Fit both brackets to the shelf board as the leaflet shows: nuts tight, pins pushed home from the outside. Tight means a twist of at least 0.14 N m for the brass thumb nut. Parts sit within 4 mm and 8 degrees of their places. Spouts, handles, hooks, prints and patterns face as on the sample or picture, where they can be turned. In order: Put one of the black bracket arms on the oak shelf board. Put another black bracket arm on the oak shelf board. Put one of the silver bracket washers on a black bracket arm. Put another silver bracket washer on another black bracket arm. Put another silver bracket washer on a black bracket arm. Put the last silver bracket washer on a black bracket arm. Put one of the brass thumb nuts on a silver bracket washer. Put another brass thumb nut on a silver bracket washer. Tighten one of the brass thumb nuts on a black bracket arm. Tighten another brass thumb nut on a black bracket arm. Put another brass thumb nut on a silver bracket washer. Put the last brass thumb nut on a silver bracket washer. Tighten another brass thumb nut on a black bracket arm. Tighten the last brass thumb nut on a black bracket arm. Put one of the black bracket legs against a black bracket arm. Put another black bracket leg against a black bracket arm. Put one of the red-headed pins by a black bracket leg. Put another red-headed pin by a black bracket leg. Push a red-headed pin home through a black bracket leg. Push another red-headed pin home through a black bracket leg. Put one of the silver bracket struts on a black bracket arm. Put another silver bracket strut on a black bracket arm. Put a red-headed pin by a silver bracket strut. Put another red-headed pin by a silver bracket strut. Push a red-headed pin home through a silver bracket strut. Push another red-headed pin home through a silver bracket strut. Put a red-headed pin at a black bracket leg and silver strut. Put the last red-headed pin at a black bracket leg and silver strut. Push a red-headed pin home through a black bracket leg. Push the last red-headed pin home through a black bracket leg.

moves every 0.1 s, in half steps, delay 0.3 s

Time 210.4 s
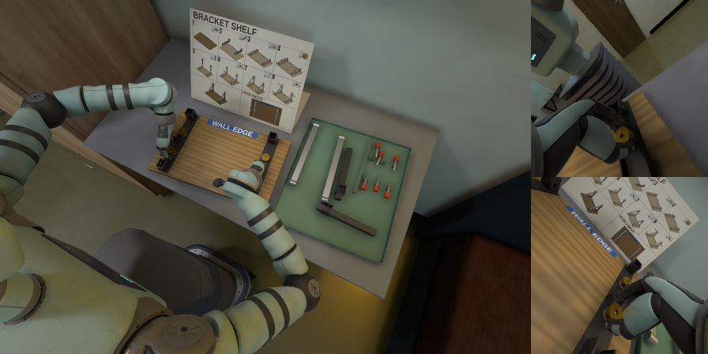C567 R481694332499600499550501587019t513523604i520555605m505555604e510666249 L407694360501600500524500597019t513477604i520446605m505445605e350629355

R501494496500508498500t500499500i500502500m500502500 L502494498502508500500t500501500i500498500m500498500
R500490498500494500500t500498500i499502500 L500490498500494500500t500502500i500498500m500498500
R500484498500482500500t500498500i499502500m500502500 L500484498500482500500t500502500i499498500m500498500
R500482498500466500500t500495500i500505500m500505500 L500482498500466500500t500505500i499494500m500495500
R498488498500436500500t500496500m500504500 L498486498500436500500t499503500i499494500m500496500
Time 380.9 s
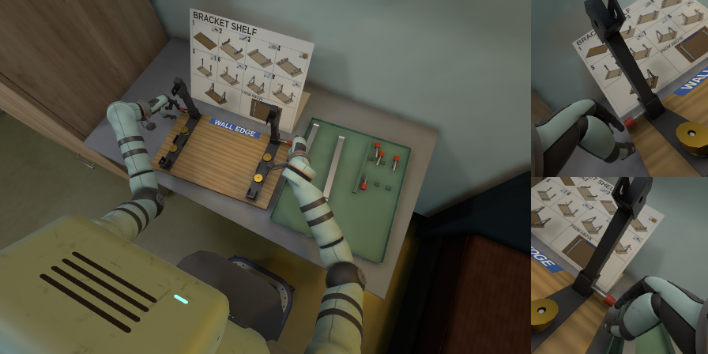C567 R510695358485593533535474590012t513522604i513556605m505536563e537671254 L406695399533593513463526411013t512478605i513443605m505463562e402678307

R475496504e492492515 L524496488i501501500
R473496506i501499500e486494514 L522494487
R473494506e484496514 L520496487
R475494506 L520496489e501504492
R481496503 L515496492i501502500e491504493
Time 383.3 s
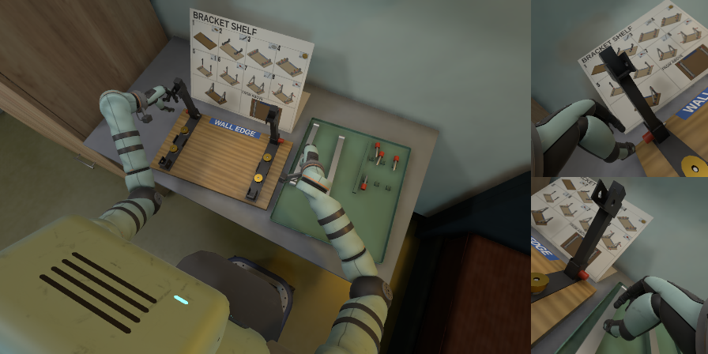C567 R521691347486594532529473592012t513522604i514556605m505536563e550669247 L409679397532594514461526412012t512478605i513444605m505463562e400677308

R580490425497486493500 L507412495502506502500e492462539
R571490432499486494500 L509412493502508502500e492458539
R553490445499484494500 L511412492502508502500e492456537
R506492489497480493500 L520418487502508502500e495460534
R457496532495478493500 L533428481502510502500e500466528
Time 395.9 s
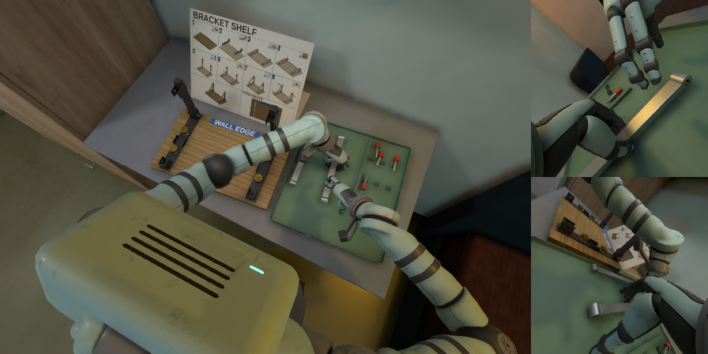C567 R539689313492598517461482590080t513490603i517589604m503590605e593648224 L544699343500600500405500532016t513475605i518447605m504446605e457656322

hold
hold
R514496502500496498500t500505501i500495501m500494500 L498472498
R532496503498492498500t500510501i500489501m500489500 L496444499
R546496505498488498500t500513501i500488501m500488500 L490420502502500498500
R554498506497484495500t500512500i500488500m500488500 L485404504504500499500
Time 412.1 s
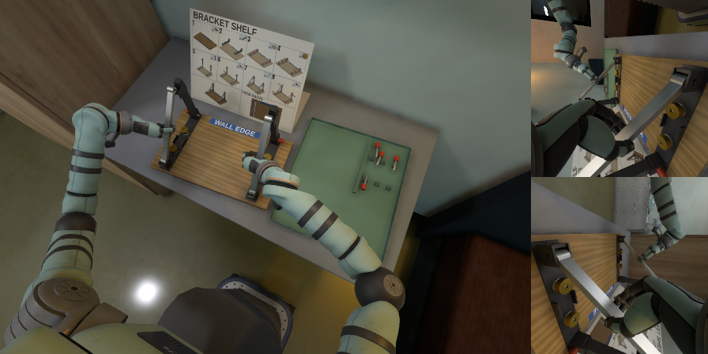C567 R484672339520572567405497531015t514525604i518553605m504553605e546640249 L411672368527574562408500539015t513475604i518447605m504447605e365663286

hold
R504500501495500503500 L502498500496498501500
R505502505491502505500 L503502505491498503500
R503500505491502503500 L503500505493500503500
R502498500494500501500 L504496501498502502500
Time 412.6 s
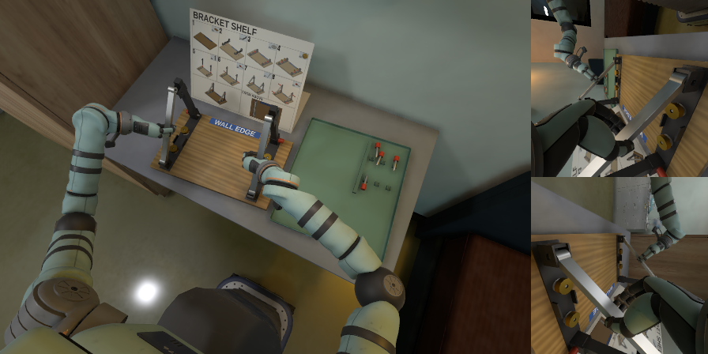C567 R484672339520572567405497531015t514525604i518553605m504553605e546640249 L411672368527574562408500539015t513475604i518447605m504446605e365663286

R500498498496498501500 L503496496498502502500
R500496498 L503496496
R500496498 L502498498500500502500
R502498498498500502500 L500498500498500502500
hold
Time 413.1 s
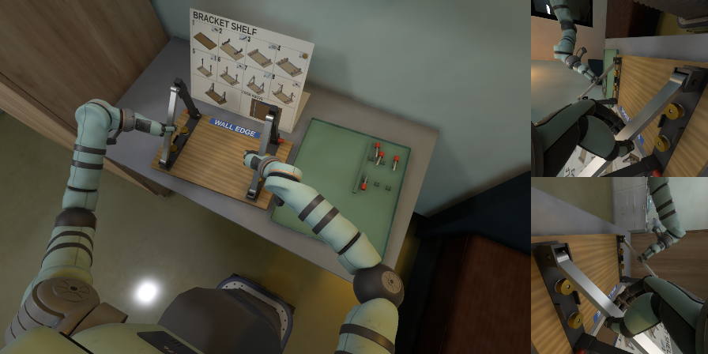C567 R485673341518577562405497531015t514525604i518553605m504553605e545638250 L412673369525578558408501540015t513475604i518447605m504447605e366661288

hold
hold
hold
hold
hold
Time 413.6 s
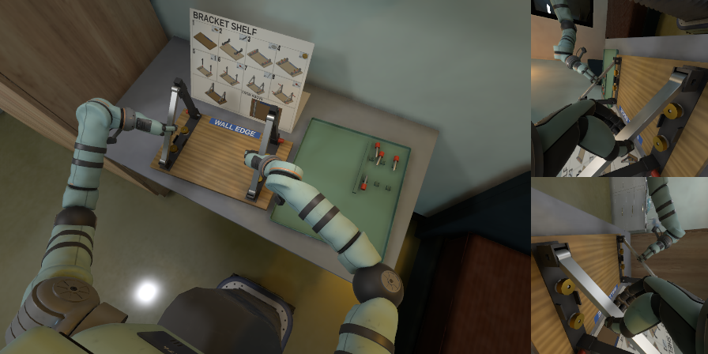C567 R485674341517578561405497531015t514525604i518553605m504553605e545638251 L412673370525579557408500540015t513475604i518447605m504447605e366660289

R500504498498500502500 L502504498498500500500
R500510498493500503500 L502510498496500499500
R500508498494500501500 L502508498496500501500
R500502498 L500504498
R501498496498500500500
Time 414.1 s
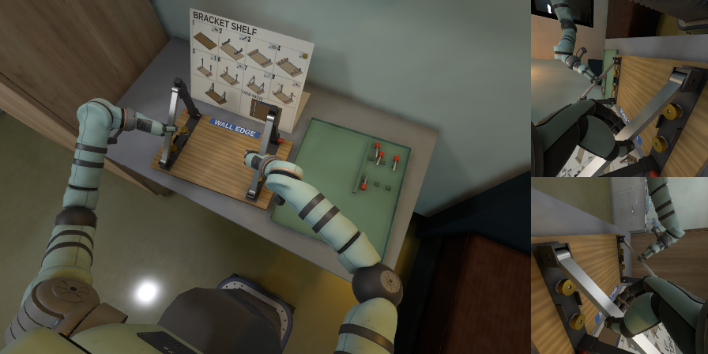C567 R485675341517578560405497531015t513525604i518553605m504553605e545638251 L412675370525579556408501540015t513475604i518447605m504447605e367660289

L501496496
hold
hold
hold
hold
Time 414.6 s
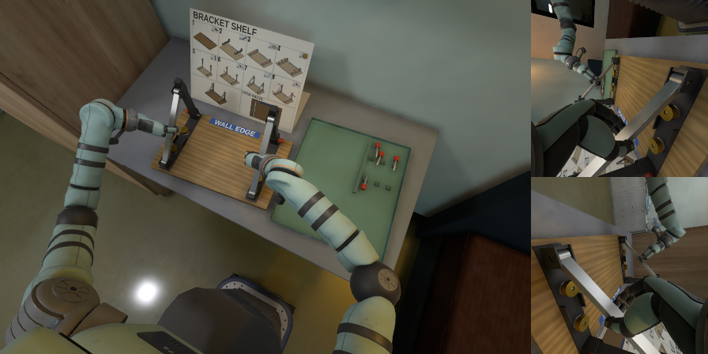C567 R485676341517580557405497531015t514525604i518553605m504553605e544638251 L412676370524580555408501540015t513475604i518447605m504447605e367660289

hold
R501498496t500507498i500495498m500498499 Lt501493498i500504499m500503499
Rt501500500i500499500m500499500 Lt500499500i500501500m500501500
R501496496t500499500i500501500m500501500 Lt500501500i500499500m500499500
Rt500499500i500502500m500502500 Lt500501500i500498500m500498500
Rt500498500i500502500m500503500 Lt500502500i500498500m500497500
Rt500497500i500503500m500503500 Lt500503500i500497500m500497500
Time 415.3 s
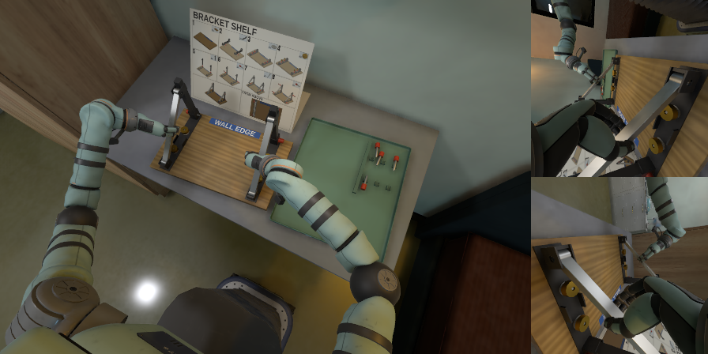C567 R485676341517580557405497531017t514524605i518554605m504554605e544638251 L412676370524580555408501540017t513476605i518447606m504446606e367660289

Rt500494500i500506500m500505500 Lt500506500i500494500m500495500
Rt499495500 Lt500505500
Rt499497500 Lt500503500m500497500
Ri500501500
hold
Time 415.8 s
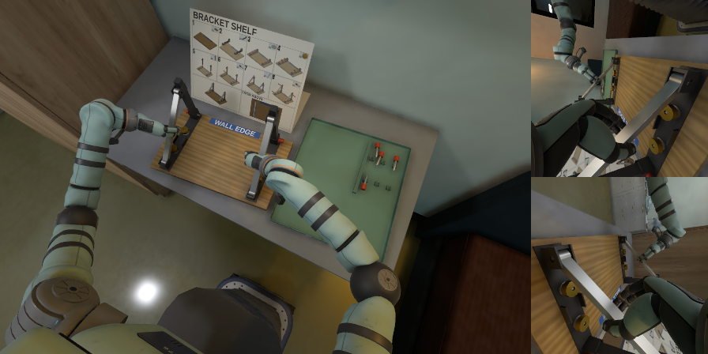C567 R485676341517580557405497531026t513520605i518559606m504559605e544638251 L412676370524580555408501540027t513480605i518441606m504441606e367660289

hold
R498484490 L501492494
R494464473 L498488490
R499456465501508504500 L496482487
R511464469502518512500 L496476485
R523480479503524519500 L495476483
R532494489503528519500 L495476483
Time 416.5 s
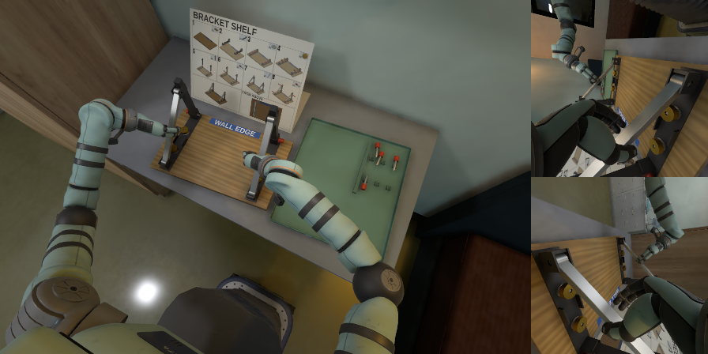C567 R484673339517580557405497531030t513518605i518561605m504560605e546637251 L412675369524580554408501539030t513482605i518439606m504439606e366660289

R534502491503532519500 L498478486
R533504493503532521500 L506476487498500500500
R533504493503530521500 L516480488
R533502493503530521500 L528486492
R535502493503532519500 L535492495498500500500
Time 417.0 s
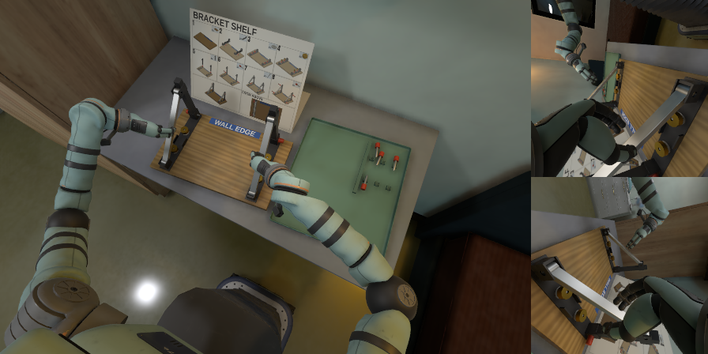C567 R491669334518581555416483552030t513518605i518561605m504560605e552642244 L410670365524580555408501539030t513482605i518439606m504439606e363658287

R535502493505532519500 L539494498498500502500
R535504493505532519500 L538496500
R533504493503532519500 L538496500498500500500
R533502493503532519500 L539496498498498500500
R533502493503532519500 L538496500e528506514
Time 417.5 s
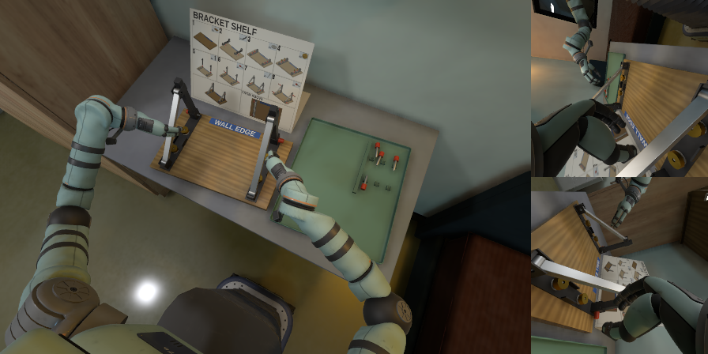C567 R500671333517584552440467573030t513518605i518561605m504560605e552654237 L418668364524582553408501539030t513482605i518439606m504439606e364658290

R535502493503532519500 L539498498498500502500e530506515
R535502493505532519500 L539498498
R533504493505532519500 L538498500498500502500
R533504493503532517500 L536498500
R533502493503532517500 L537502498498500500500
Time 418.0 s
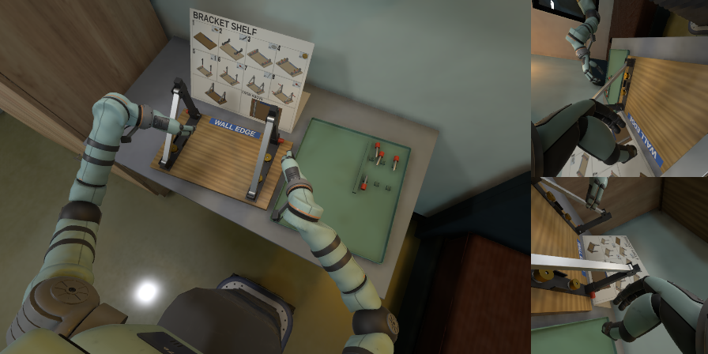C567 R510672332517586549472457586030t513518605i518561605m504560605e548664231 L428668365523583552408501539030t513482605i518439606m504439606e370658293

R533502493503532517500 L537506498498500500500
R533502493503534517500 L536508500498498502500
R533502493503534517500 L535510499
R535502493503534517500e484506502 L531512499
R535504493502534516500e501494506 L527514498498500500500
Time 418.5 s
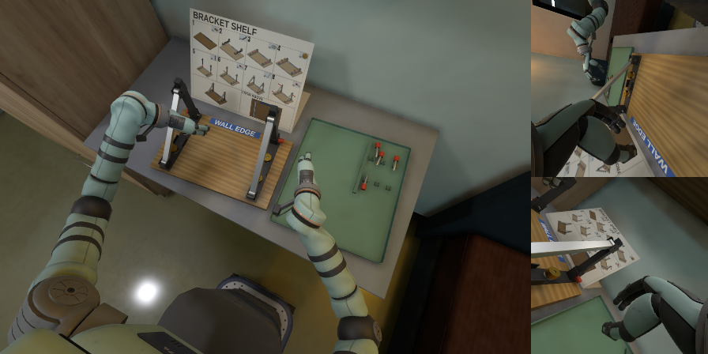C567 R519674331516587547506452588030t513518605i518561605m504560605e541672227 L438669365522584550408501538030t513482605i518439606m504439606e376659296

R535502495502532516500e509490509 L523514497
R533502495503532517500e502492510 L519514497
R533502493503534517500e500492510 L512512498500500502500
R533502493502534514500e496492512 L509510497
R533502493502534514500e500490514 L507508497
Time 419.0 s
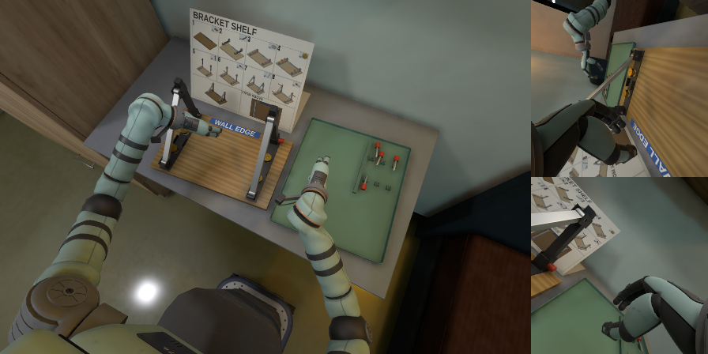C567 R528676329516589543541454579030t513518605i518561605m504560605e538673227 L446674366521585548407501538030t513482605i518439606m504439606e382660297

R533502493502534516500e508486515 L507506497
R535502493503532517500e504488515 L504504499
R535502493503532517500e500488514 L502502498
R531502493502532514500e503484517 L503500496
R530502492502530512500e505484517 L503498496498500500500
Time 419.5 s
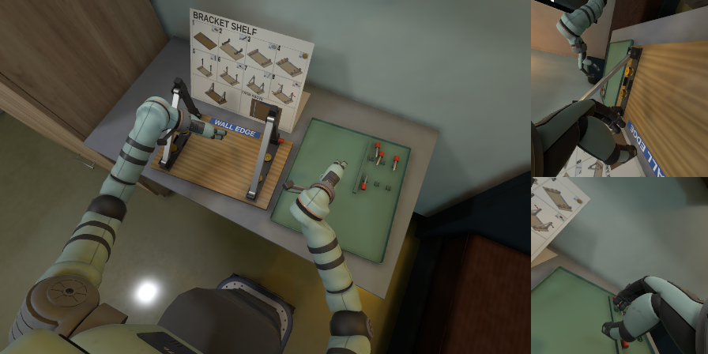C567 R537677328515590540570462560030t513518605i518561605m504560605e538671229 L449678366520585548407501538030t513482605i518439606m504439606e384662297

R523500495500522510500e502488512
R513498496501512506500e499492508
R505496497
hold
R500498498500500500500
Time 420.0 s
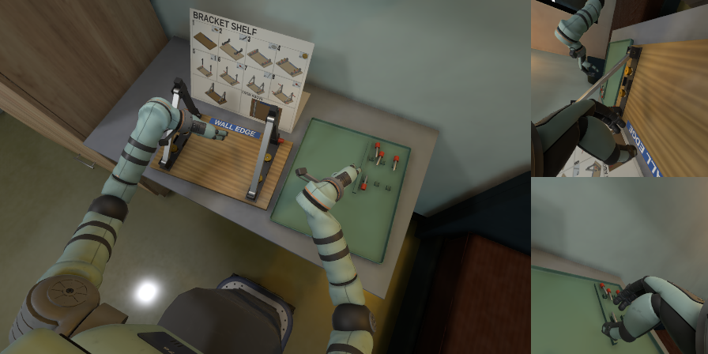C567 R546679327514592538588471538030t513518605i518561605m504560605e539668233 L449679366520586547407501538030t513482605i518439606m504439606e385662297

R500498498
hold
Lt500501500i500499500m500500499
Lt500507501i499492501m500507496
Lt500517501i497482501m500521481
Lt500524499i496477499m501522468
Lt500522498i496480497m501516465
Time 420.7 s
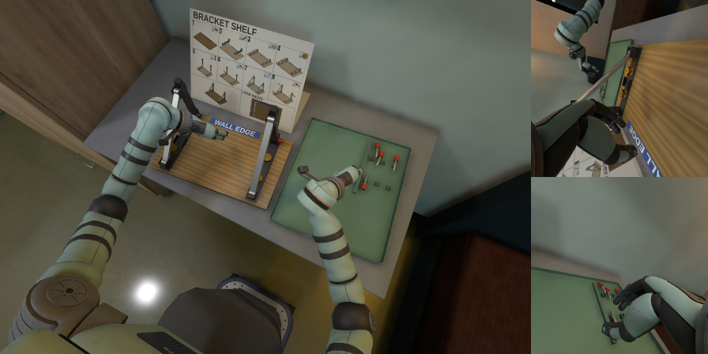C567 R546679327514592538589472536030t513518605i518561605m504560605e538668233 L449678366520586547407501538031t513482605i518438606m504440605e385662297

Li498488497m501505478
Lm501502491
Lm500500495
hold
Rt500499500i500501500
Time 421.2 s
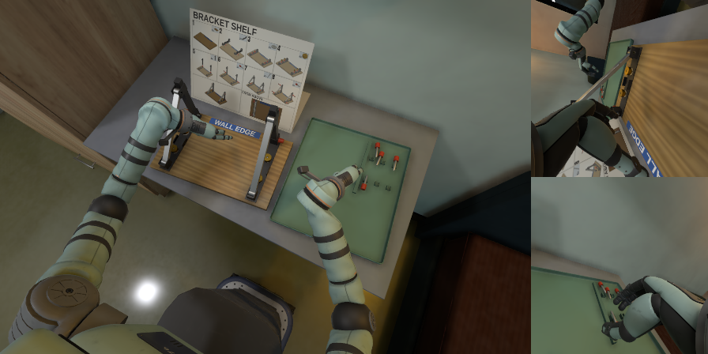C567 R546679327514592538589472536030t513518605i518561605m504560605e538668233 L449678366520586547407501538059t512509604i513411604m505464567e385662297

Rt500493501i499508501m500494497
Rt500483501i497518501m500480481
Rt500476500i496524499m501478468
Rt500478498i496520497m502484464
Rm502494478
Rm500500489
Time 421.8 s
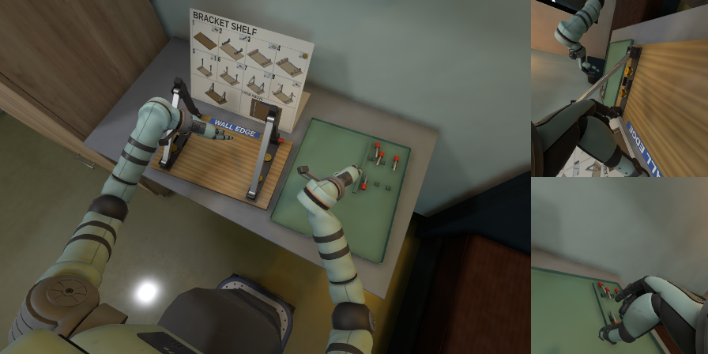C567 R546679327514592538589472536039t513508606i516573607m503546594e538668233 L449678366520586547407501538061t512510603i513411604m505464563e385662297

Rm500500495
hold
hold
hold
hold
hold
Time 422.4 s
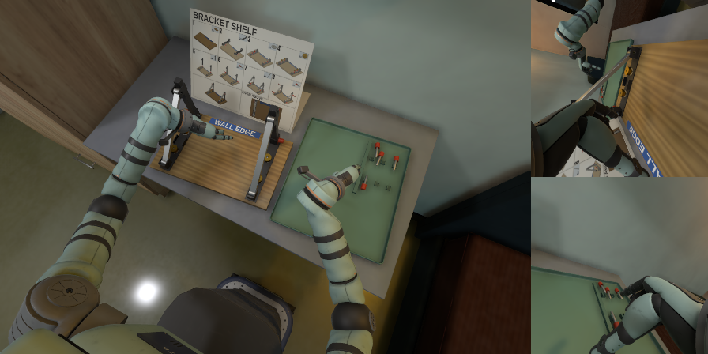C567 R546679327514592538589472536059t513490603i513586605m505537563e538668233 L449678366520586547407501538061t512510603i513411604m505464563e385662297

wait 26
R511502496499512504500t500509501i500495500
R521508495501522508500t500515501i500489500
R523510493500526510500t500515501i500489500
R523510493500526510500t500512500i500493499
R525510494500526510500t500512500i500492499
R525510494500526510500t500513500i500488500
R523510493500526510500t500512500i500488500
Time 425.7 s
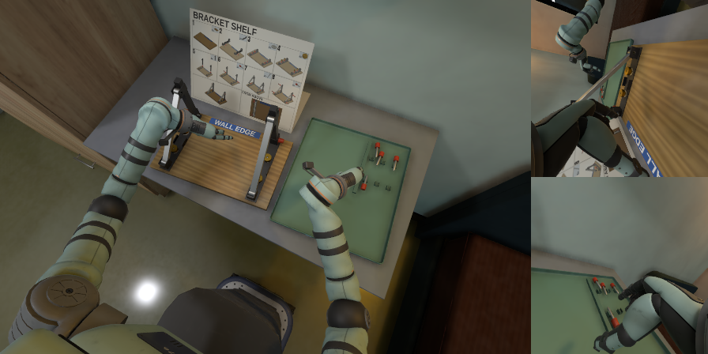C567 R550681327514592536594477523041t513502605i513576606m505536562e535668235 L449678366520586547407501538061t512510603i513411604m505464563e385662297

R525508494501526508500t500509500i500488500
R523508495501526508500t500500499i500497500
R523510493500526510500t500505499i500493499m500500498
R523510493500526510500t500502500i500497500m500501500
R525510494500526510500t500502500i500496500m500501500e503476523
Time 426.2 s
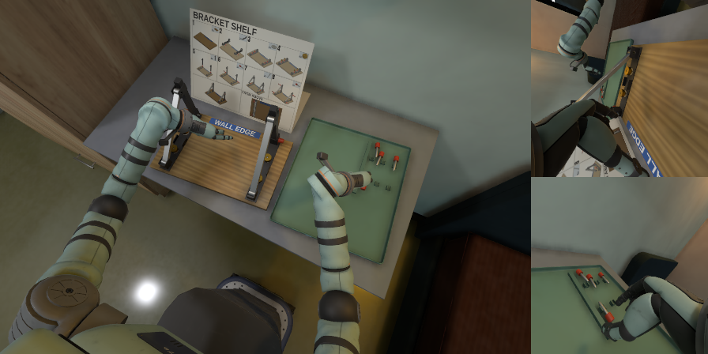C567 R556684326513594533599486499017t513519605i513561605m505536562e531666239 L449678366520586547407501538061t512510603i513411604m505464563e385662297

R525510494498526510500t501507499i501492499m500500499
R523508493498524510500t500501500i500499500m500500501
R517506495501518506500i500502500
R513504496501514504500
R509500495
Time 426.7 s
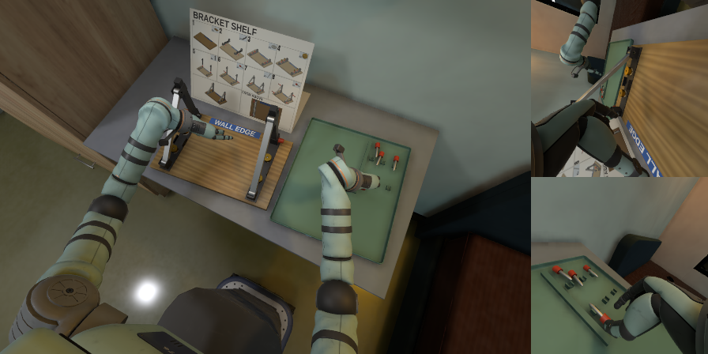C567 R563688325512595529597496475011t513522604i513554605m505537562e529661244 L449679366520586547407501538061t512510603i513411604m505464563e385662297

R505498497500504502500
R501496496
hold
hold
hold
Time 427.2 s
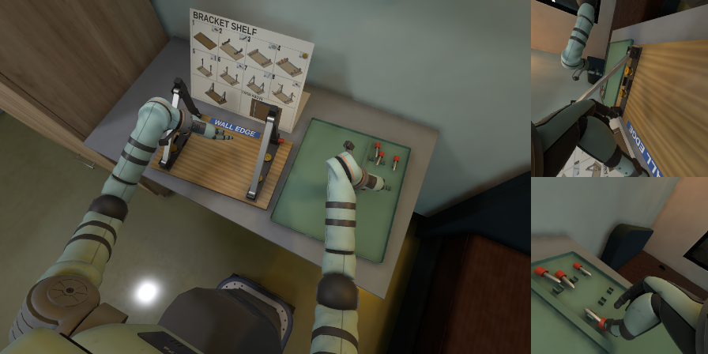C567 R566690325511595528593500464011t513523604i513556605m505537563e529657247 L449678366520586547407501538061t512510603i513411604m505464563e385662297

hold
R500518498496504501500t500501500i500499500
R500538498489508504500t500506499i500495499m500500498
R500536498t500501500i500499500m500499500 L500498498
R501524496498502502500t500506499i500495499m500500499
R501510494t499497501i499502501m500500501 L501496496
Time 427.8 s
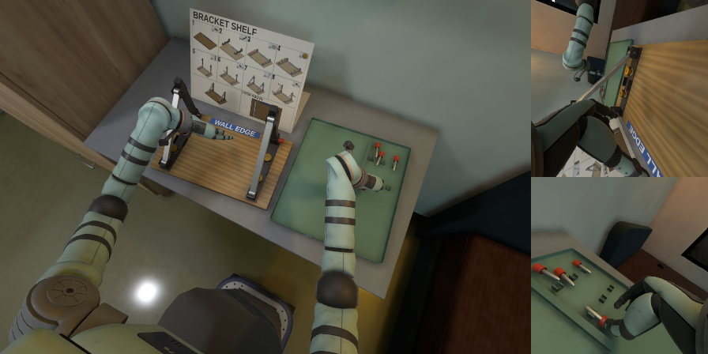C567 R566693325510596525592500462011t513523604i513556605m505537563e529656248 L449678366520586547407501538061t512510603i513411604m505464563e385662297

R501500496
Rt500496501
Ri500501500
Rt500502500i500496500
R501498496t500504499i500495499
